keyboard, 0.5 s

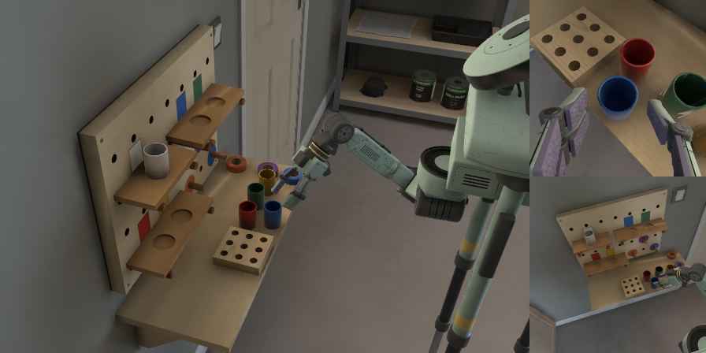R 70 1004 1249, -60 74 -30, -45 -1 89, 64. Base. Camera 1100, 1 60 80, 100 -2 0

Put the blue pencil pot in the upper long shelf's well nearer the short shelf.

> a24 f39 s11
